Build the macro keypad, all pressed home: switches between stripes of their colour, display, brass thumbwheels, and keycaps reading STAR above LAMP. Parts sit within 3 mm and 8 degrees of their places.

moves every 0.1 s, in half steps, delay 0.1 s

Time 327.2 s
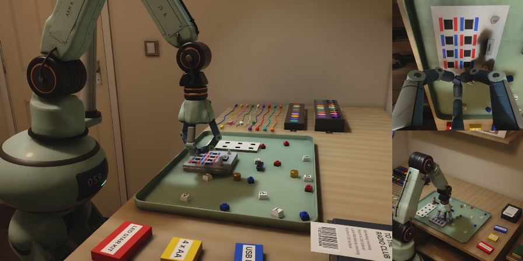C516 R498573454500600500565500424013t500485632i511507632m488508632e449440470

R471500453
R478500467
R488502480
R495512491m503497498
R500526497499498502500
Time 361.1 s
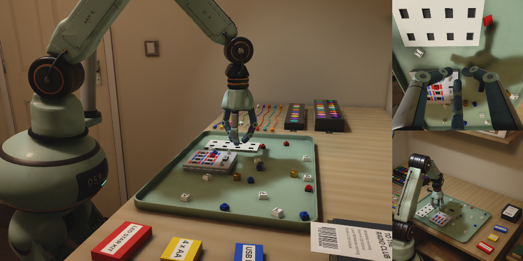C516 R533571481500600500565500424023t500480647i517510646m483510647e467451480

R623502564
R611512557
R596522550
R569524536
R542520519
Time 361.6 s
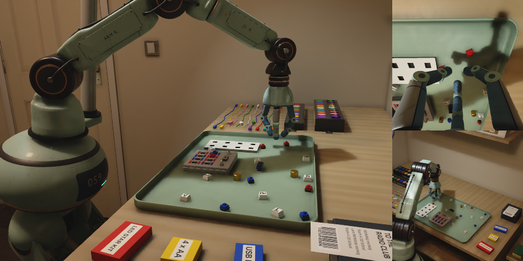C516 R564574497499600500565500424026t500479646i518511646m482510647e486475489

R519510508
hold
hold
hold
hold
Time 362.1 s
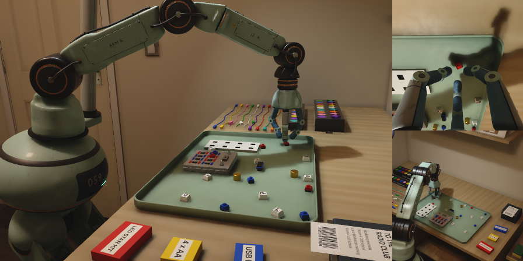C516 R570576500500600500565500424026t500479646i518511646m482510647e489482491

R503502500500476500500
R507506501500454500500
R507510501500450500500
R506514499500456500500
R504518501500474500500
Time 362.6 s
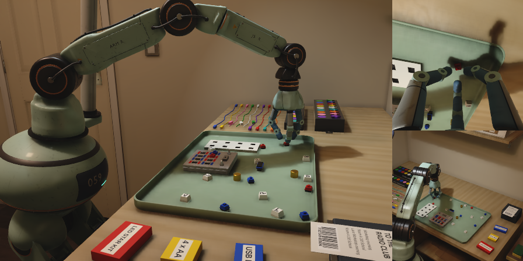C516 R571578500500600500583500444026t500479646i518511646m482510647e490484491

R503522500
R500518500500498500500
R498512499
hold
R500502500
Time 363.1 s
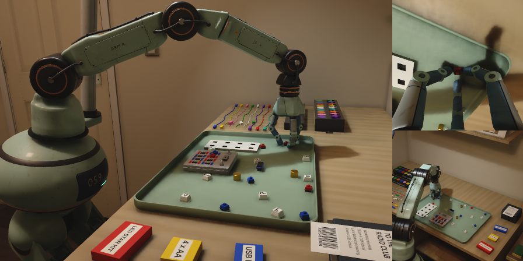C516 R572582500500600500589500455026t500479646i518511646m482510647e491487491

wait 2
R499500502m499501500
Rt500505500i495497500m504498500
Rt500510500i491495500
Rt500507500
Rt500505500i496497500m505497500
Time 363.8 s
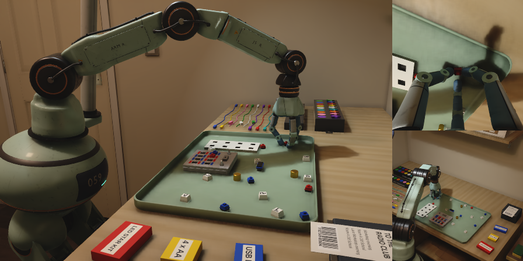C516 R571582500500600500589500455017t500485647i514508647m484509647e491487491

R500502500499500502500t500499500i501500500m505497500
R500502500i501500499
Rt500504498i494496497m503498498
Rt500508497i491494496m505497496
hold
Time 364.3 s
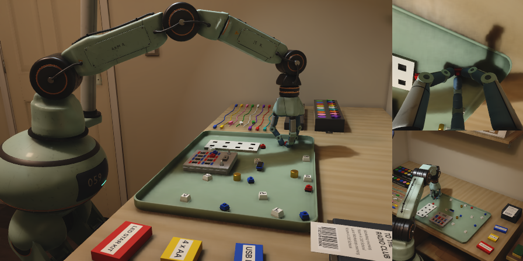C516 R571582500500600500589500455011t500485647i513508647m490506646e491487491

hold
Ri494493496
R500496500
R500486500
R500462500
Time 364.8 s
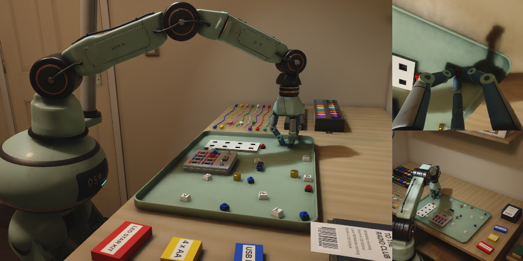C516 R571581500500600500589500455007t500487647i510509646m494504643e491487491

R495442496
R479448488500504500500i495492497
R461466476500508500500
R435482460500512500500
R414494448500514500500
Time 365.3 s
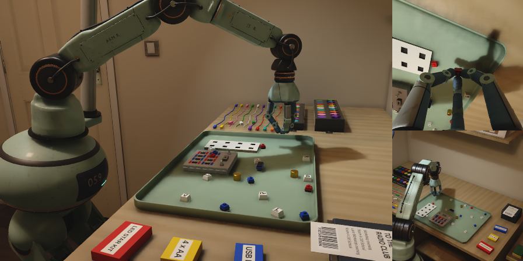C516 R565570496500600500587500451007t500487647i511509647m494504643e486476489

R399498438500516500500
R394500434502520501500
R391500434500520503500
R390502433500518503500
R390502433499518502500i496491496
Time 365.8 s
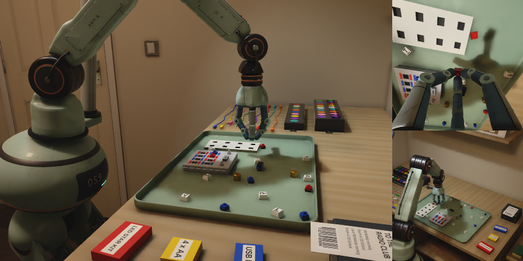C516 R536570479501600500578500437007t500487647i511509647m494504643e470454481

R391502434499520502500
R403506441500518503500
R417512450500514503500
R444514464499510502500
R465512479499506502500
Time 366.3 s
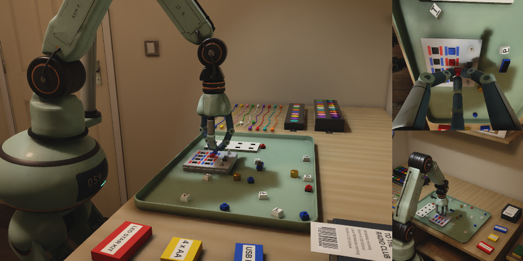C516 R510571464500600500567500426007t500486647i511508647m494504643e455443474

R484508492
R495502496
hold
hold
hold
R503512500
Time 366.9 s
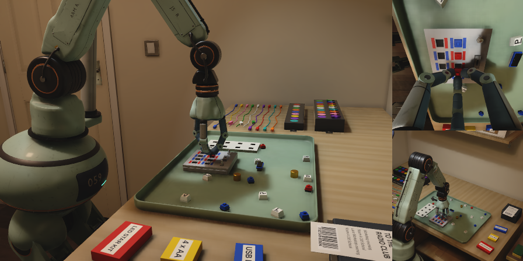C516 R507573462500600500566500424007t500486647i511508647m494504643e454442473

R501522498
R501520498
R501512498t500505498i497494498
R500506500t500502499i499498499
Rt500499500i501501500m499501500
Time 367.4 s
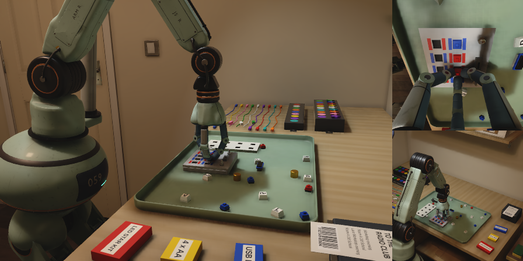C516 R507576461500600500566500424007t500486647i511508647m494504643e456444472

Rt500497500i503501500m497502500
Rt500495500i504502500m495503501
Rt500492499i507503499m491505502
Rt500494500i506502500m491505503
Rt500497500i504501500
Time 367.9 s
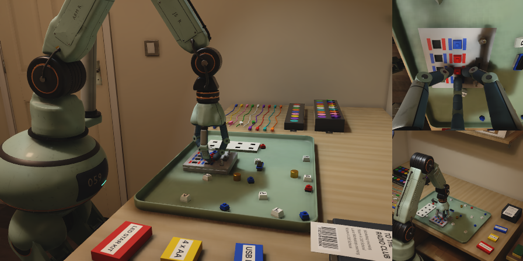C516 R507577461500600500566500424017t500481647i516510647m489507644e457444472

Rm495502502
Rm497501501
hold
Rm499501500
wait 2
R500490503t500504499i496498499m503498499
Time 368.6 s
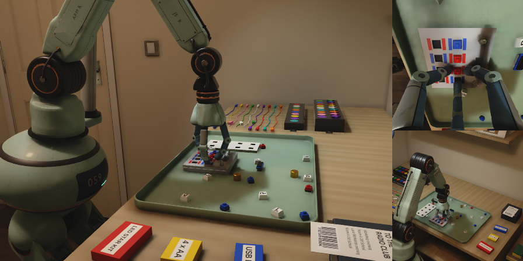C516 R507577461500600500566500424028t500478647i519511647m481511646e457444472

R501482506t500507497i492495496m508496497
R502484507t500505500i496497500m504498500
R502492507t500503501i497498501m502499501
Rt500502502m501499502
Rt500501500i499500500m500500501
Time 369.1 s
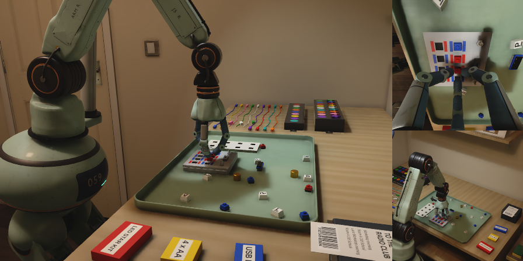C516 R507574463500600500566500424017t500484647i514508646m486509646e455443473

R500500500t500505498i494497498m506497498
Rt500506500i496498500m504497500
Rt500504500m504497500
Rt500503501i497498501m503498501
Rt500505500i496498500m504498500
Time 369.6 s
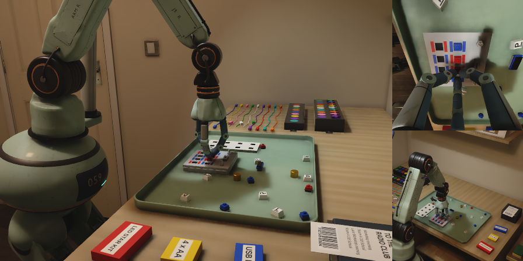C516 R507574463500600500566500424006t500489646i510506647m490506647e455443473

Ri496497500m505498500
Rt500505500i495497500m505497500
R500504500t500502498i497498498m503498498
R500508500t500505498i494496497m506496497
R500510500t500506497i494496496m506496496
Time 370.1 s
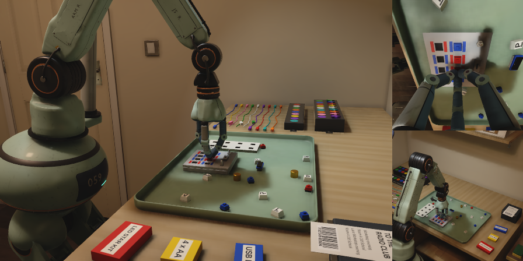C516 R507574463500600500566500424000t500493647i507504647m493504647e455443473

R500512500t500506498
R500514500t500507497i492496496m509495495
R500516500
hold
Ri492495496
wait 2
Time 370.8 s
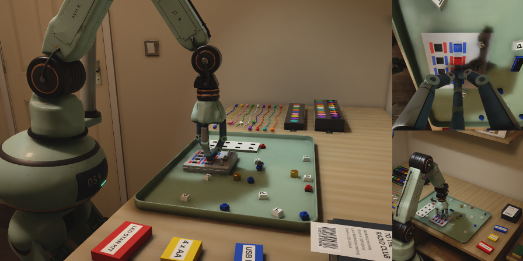C516 R507575463500600500566500425000t500494646i506504646m493504647e456443473

R501502498
R501492498
R501484498500500500500
R502480494
R516486477500494500500t500502498i496498497m504497497
R535492457500484500500t500493499i505502499m496502499
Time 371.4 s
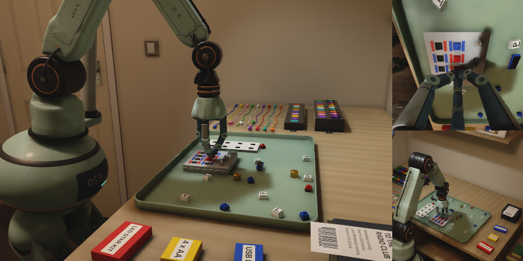C516 R508572462500600500566500425000t500494647i506504647m494504647e454442473

R558498429500476500500t500487499i510506499m490505499
R575502409500470500500t500488500i510506500m490506500
R578512401500466500500
R571522410500470500500
R552524437498478499500
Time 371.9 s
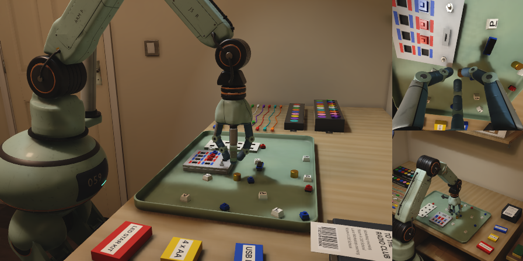C516 R524572442500600501582501442021t500481647i515509646m484509646e464451464

R530520463498486499500
R514510483
hold
hold
hold
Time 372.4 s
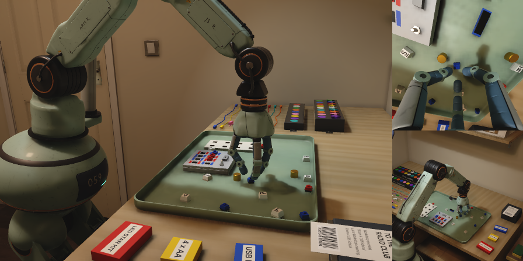C516 R532576432500600501588501452023t500480647i517510647m483510647e470459459

hold
R499510502498488499500t500499500i502501500m499500500
R499518502498478499500
R500522503500482500500
R500520503500492500500t500499500
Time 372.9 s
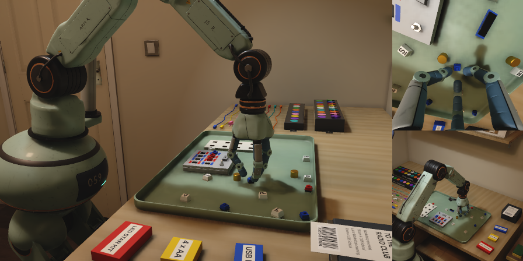C516 R531578432500600500591500459025t500480647i518511647m482510647e470460459

R499514502
R500508500t500505500i495497500m505497500
Rt500506500i491495500
Ri495497500m505497500
Rt500505500i495497500m505497500
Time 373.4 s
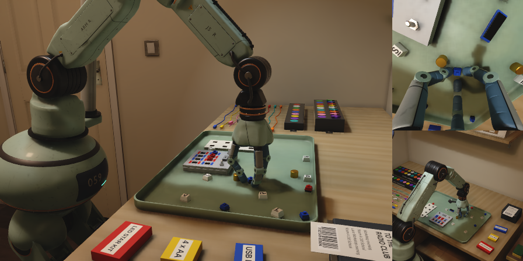C516 R531582433500600500593500463019t500482647i515509647m485509647e472461458

Rt500502499i497498499m503499499
Rt500505497i493495496m506497496
Rt500505497i492495495m506497496
Rt500506498i492494496m505497497
Rt500506498i494494497
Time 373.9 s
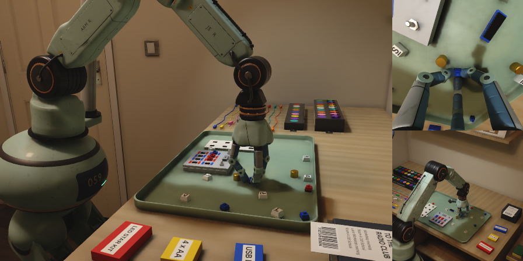C516 R531582433500600500593500463009t500485646i511508646m492505644e472461458

R500494500i496493497
R500484500
R497462500
R493444505500502500500
R479450516500510500500
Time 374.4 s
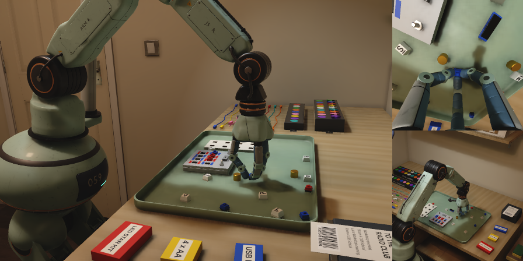C516 R531577433500600500593500463007t500486646i510508646m494504643e470459459

R462468531500518500500
R439484553500532500500
R417498569502542501500i496492497
R413508571502544501500
R422514563500540500500
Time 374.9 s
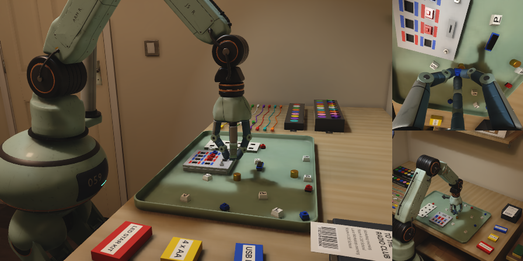C516 R518570444501600499582499442007t500486646i511508646m494504643e459447466

R445514545502528501500
R467512527502516501500
R484506513502508501500
R496502505
hold
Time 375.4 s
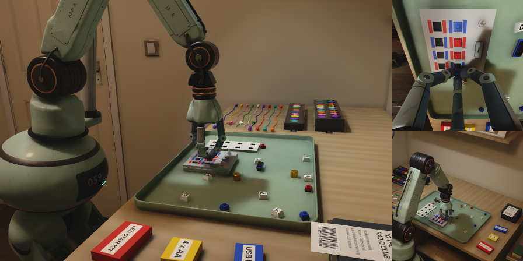C516 R505573455501600500566499425007t500486646i511507647m494504643e453442470

hold
hold
R502510501500498500500
R504520501500496500500
R503518500500496500500
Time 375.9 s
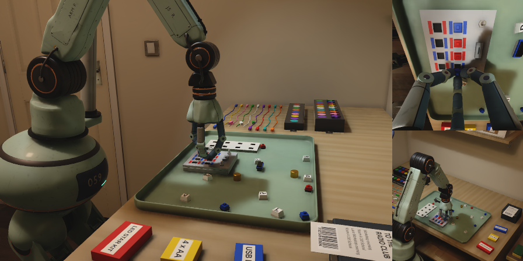C516 R505574455500600500566500425007t500486646i511507647m494504643e453442470

R500512500t500504498i496494497
R500506500t500501499i499498499
Rt500499500i501501500m499501500
Rt500497500i503502500m497502500
Rt500495500i504502500m495503501
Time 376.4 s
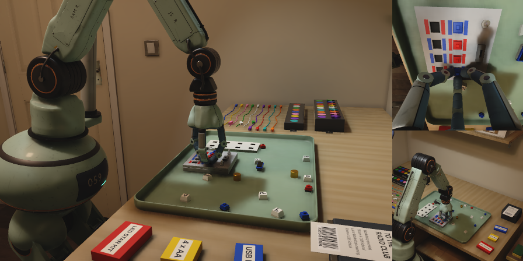C516 R505577455500600500567500426008t500485647i512508647m494504643e456444470

Rt500492500i507503500m491505502
Rt500495500m491505503
Rt500498500m492504502
Ri501500500
Rm497502501
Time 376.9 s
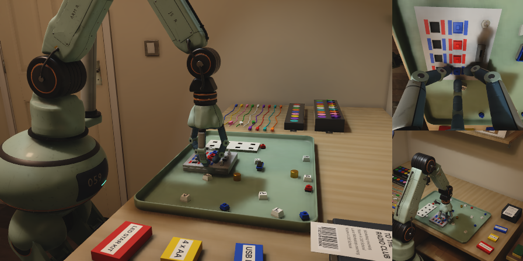C516 R505577455500600500567500426026t500477647i519511647m484509646e456444470

hold
hold
R500490503t500503499i496498498m502499499
R499482507t500506498i492495497m507496497
R501484508t500505500i495497500m504498500
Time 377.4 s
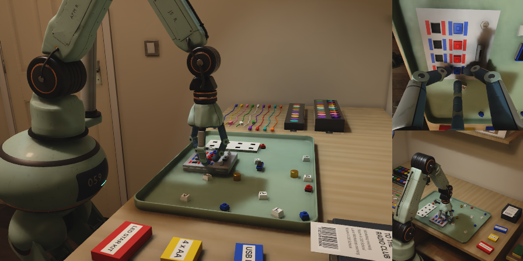C516 R505575456500600500567500426025t500479646i517510646m482510646e455443470

R502492507
R502498504t500502501i499499501m501499502
Rt500499500i499500500m499500500
Rt500504499i495497498m505497498
Rt500504500i496498500m504498500
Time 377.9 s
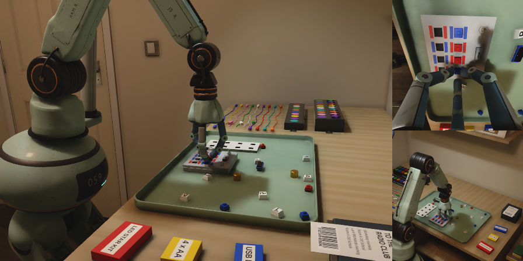C516 R506574457500600500568500426016t500483646i513507646m486508646e454442471

Rm503498501
Rt500503501i498499501m502499501
Rt500504500i497498500m504498500
Rt500505500i496498500m504497500
Rt500505500i496498500m504497500
